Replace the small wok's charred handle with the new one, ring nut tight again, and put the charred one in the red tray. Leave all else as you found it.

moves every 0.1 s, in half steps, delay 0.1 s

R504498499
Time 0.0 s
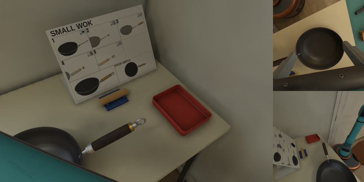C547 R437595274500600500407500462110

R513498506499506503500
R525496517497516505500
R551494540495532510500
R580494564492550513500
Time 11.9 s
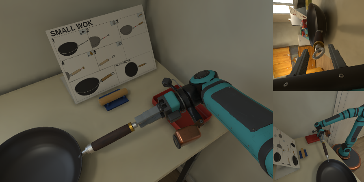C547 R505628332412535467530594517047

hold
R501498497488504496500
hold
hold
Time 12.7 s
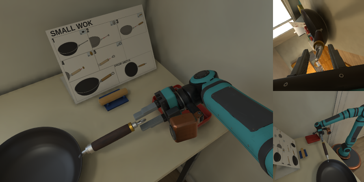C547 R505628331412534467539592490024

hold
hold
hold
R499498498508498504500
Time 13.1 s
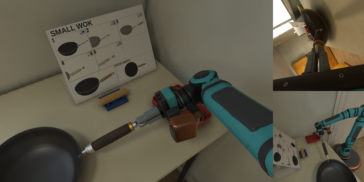C547 R505628331412534467539591490006

R499498498541486516500
R499498498577470529500
R499498498604460539500
R499498498613456543500
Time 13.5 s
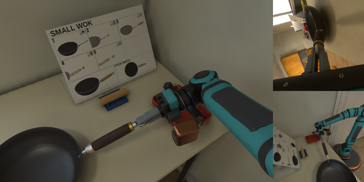C547 R505628332412534466525592529006

R499496498616456544500
R499496498618456543500
R499496498618456543500
R501496497618456545500
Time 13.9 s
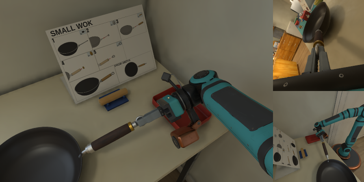C547 R505628332412534466488552585006

R501496497618456545500
R501496497616456544500
R499496498616456544500
R499496498616456544500
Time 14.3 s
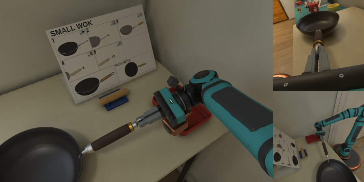C547 R505628332412534467458479588006

R499496498616456546500
R501496497616456546500
R501496497616456546500
R501496497618456545500
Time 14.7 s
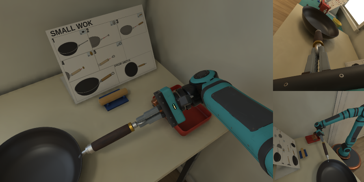C547 R505628332412534467454419538006

R501496497618454543500
R499498498616454544500
R500498500616456544500
R500498500616456544500
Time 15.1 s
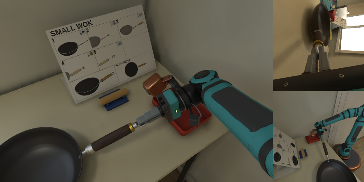C547 R505628332412534467478409464006

R501498497616454546500
R501498497616454546500
R501498497616456546500
R499498498616456544500
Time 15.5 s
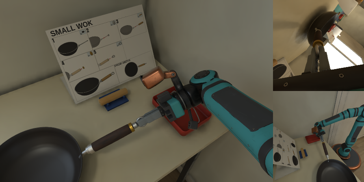C547 R505628332412534467516455412006

R500498500616456544500
R500498500618454543500
R500498500618454543500
R501498497611458541500
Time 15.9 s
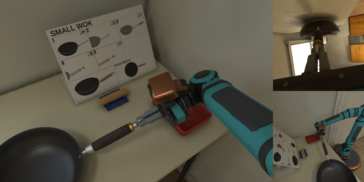C547 R505628332412534467544529415006

R501498497577470529500
R501498497539486515540
R500498500512496504540
R499498498503500501530
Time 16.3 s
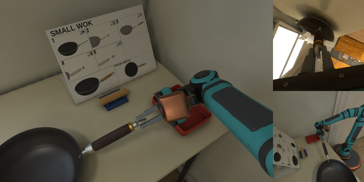C547 R506628332412534467547560436037

R499498498
R499498498493502498500
R501498497461516485500
R499498498423530471500
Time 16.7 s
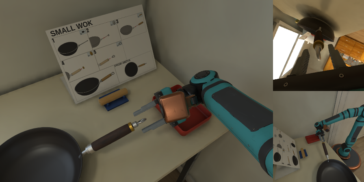C547 R505628332412534467547555431046

R501498497396540461500
R499498498385544458500
R499498498384544456500
R499498498384546456500
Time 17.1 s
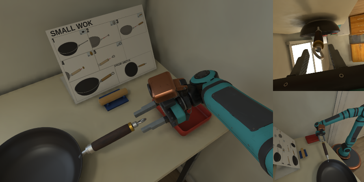C547 R505628332412534467531489406046

R501498497384546456500
R501498497384546456500
R501498497382546457500
R499498498384544456500
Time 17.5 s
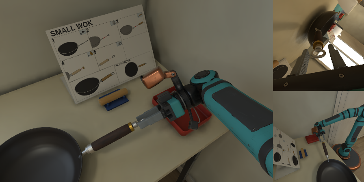C547 R506628332412534467496425434046

R499498498384544456500
R499496498384544456500
R499496498384546456500
R499498498384546456500
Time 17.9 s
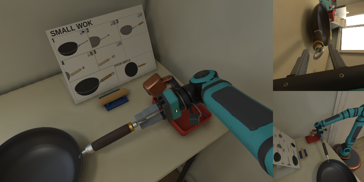C547 R505628332412534466463407503046

R499498498384546456500
R501498497384544456500
R501498497384544456500
R499498498384544456500
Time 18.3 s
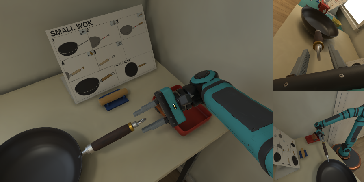C547 R506628332412534467453447570046

R499498498384544456500
R499498498384544456500
R499498498384544456500
R499498498384544456500
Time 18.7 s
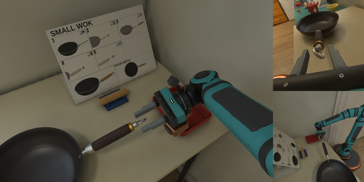C547 R505628332412534467472519594046

R499498498384544456500
R501498497384544456500
R501498497384544456500
R499498498382544457500
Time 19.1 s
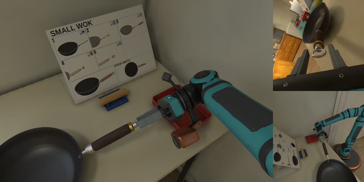C547 R506628332412534467508579561046

R499498498382546457500
R499498498390542461500
R501498497424530473500
hold
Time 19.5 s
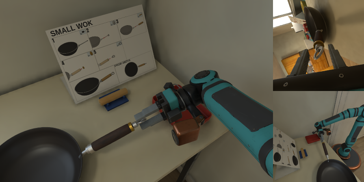C547 R505628332412534467537593496046

R499498498488504496500
hold
hold
hold
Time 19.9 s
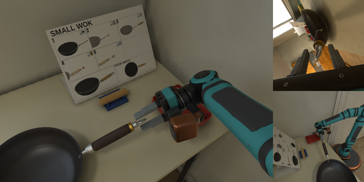C547 R505628332412534467539592490046

hold
R500498500500500500460
R500498500500500500460
R500498500500500500462
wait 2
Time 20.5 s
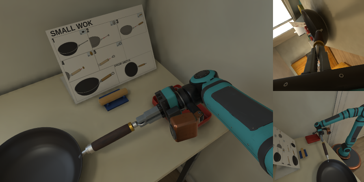C547 R505628332412534467539592490006

hold
R501498497508498504500
R501498497541484516500
R501498497577470529500
R499498498604460539500
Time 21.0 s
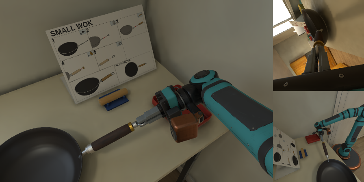C547 R505628332412534467534594504005

R499498498613456543500
R499498498616456544500
R499498498618456543500
R499498498618456543500
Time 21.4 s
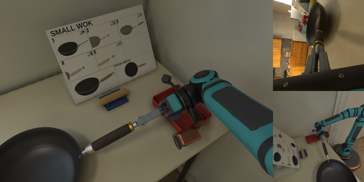C547 R505628332412534466501573569005

R499498498618456543500
R501498497618456543500
R501498497618456543500
R501498497616456544500
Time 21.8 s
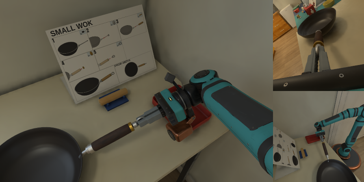C547 R506628332412534466466507594005

R499498498616456544500
R499498498616456544500
R499498498618456545500
R499498498618456545500
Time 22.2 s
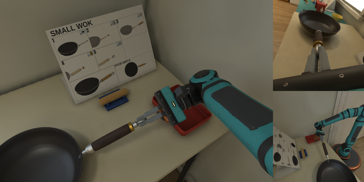C547 R506628332412534466452437561005

R499498498618456545500
R499498498616456544500
R499498498616456544500
R501498497616456544500
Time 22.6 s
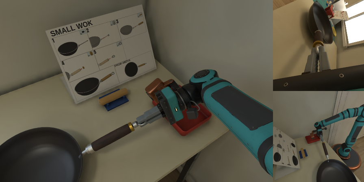C547 R506628332412534466467406491005

R501498497616456546500
R499498498616456546500
R499498498616456546500
R500498500616456546500
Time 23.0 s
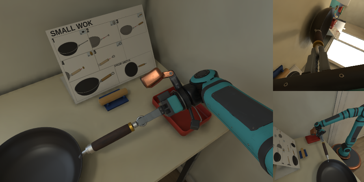C547 R506628332412534466502433426005

R500498500616456546500
R499496498616456546500
R499496498616456546500
R499496498616456544500
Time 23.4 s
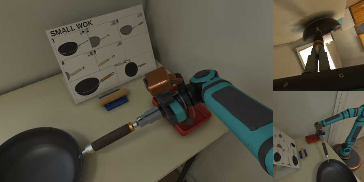C547 R506628332412534467536501407005

R499498498609458542500
R499498498577470529500
R499498498539484516540
R499498498512496504540
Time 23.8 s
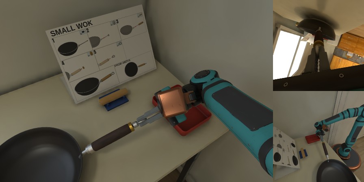C547 R506628332412534467548559434006

R501498497503500501530
R501496497500500500500
R501498497493502498500
R500498500460514486500
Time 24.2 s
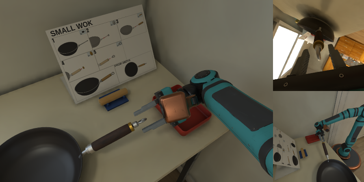C547 R506628332412534467547561436046

R499498498423530471500
R499498498396540461500
R499498498386544456500
R499498498384544456500
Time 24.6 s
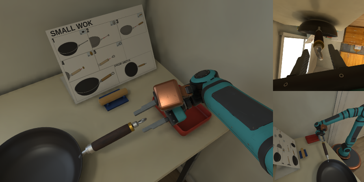C547 R506628332412534466541517410046

R499498498384546456500
R501498497384546456500
R501498497384546456500
R501498497384546456500
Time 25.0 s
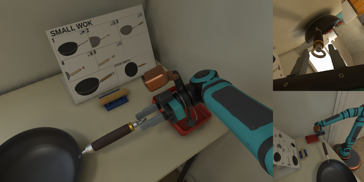C547 R506628332412534466510445417046

R499498498384546456500
R499498498384544456500
R499498498384544456500
R499498498384544456500
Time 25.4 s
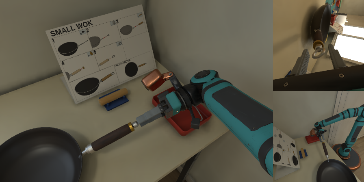C547 R506628332412534466474407475046

R501496497384546456500
R501496497384546456500
R499498498384544456500
R499498498384544456500
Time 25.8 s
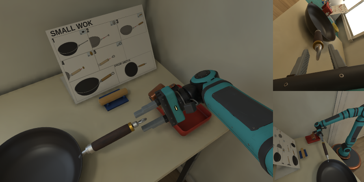C547 R506628332412534467454426548046

R499498498384544456500
R499496498384544456500
R499498498384544456500
R499498498384544456500
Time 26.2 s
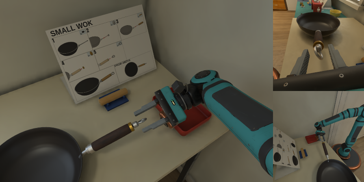C547 R506628332412534467462490592046

R499498498384544456500
R501498497382544457500
R499498498382544457500
R499498498382544457500
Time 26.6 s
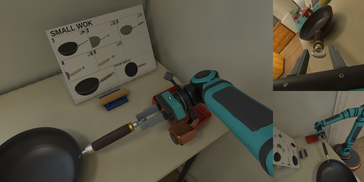C547 R506628332412534467498568573046

R499498498384544456500
R501498497384544456500
R501498497391542458500
R499498498424528473500
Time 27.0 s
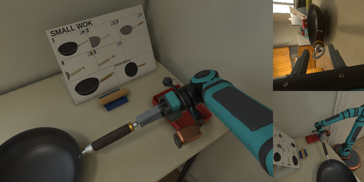C547 R506628332412534467530594518046

R499498498460514486500
hold
hold
hold
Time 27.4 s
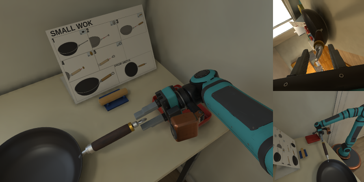C547 R506628332412534466539592490046

R499498498503500501460
R499498498502500499460
R499498498500500500465
R501498497500500500500
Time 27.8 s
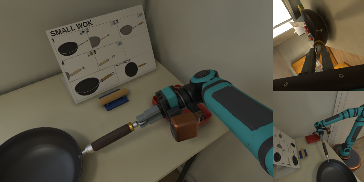C547 R506628332412534466539592491006

hold
hold
R499498498507498502500
R499498498539484515500
R499498498577470529500
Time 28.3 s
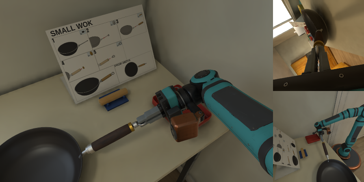C547 R506628332412534467538592493006

R499498498604460541500
R501498497616456544500
R499498498616456544500
R499496498618456543500
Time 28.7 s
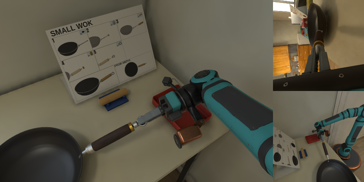C547 R506628332412534466511583555005

R499496498616456544500
R501498497618456543500
R501498497616456544500
R501498497616456544500
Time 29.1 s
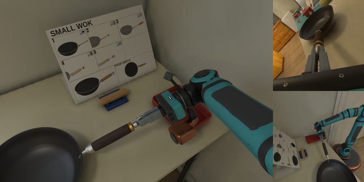C547 R506628332412534466474525593005

R499498498616456544500
R500498500618456545500
R500498500618456545500
R501498497616456546500
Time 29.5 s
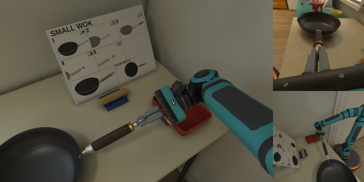C547 R506628332412534466453452574005

R501498497616456544500
R501498497616456544500
R501498497616456546500
R499498498616456546500
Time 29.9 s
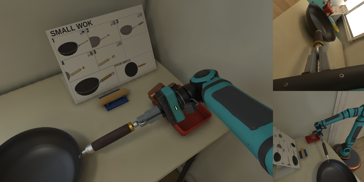C547 R506628332412534466461409510005

R499498498618456545500
R499498498616456546500
R499496498616456546500
R499496498616456546500
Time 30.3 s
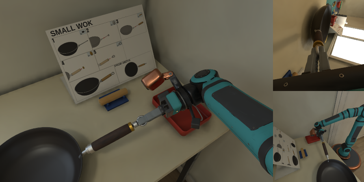C547 R506628332412534466493421439005

R499496498616456546500
R499496498616456546500
R500496500616456546500
R499496498616456546500
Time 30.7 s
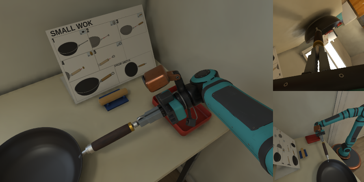C547 R506628332412534466529482406005

R501498497616456544500
R501498497609458542500
R499496498577470529500
R500496500539484516540
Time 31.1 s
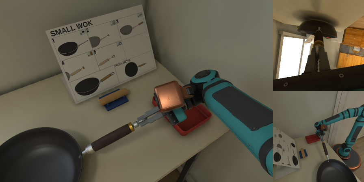C547 R506628332412534467548556432005

R500496500512496504540
R499498498503500501528
hold
R499498498493502498500
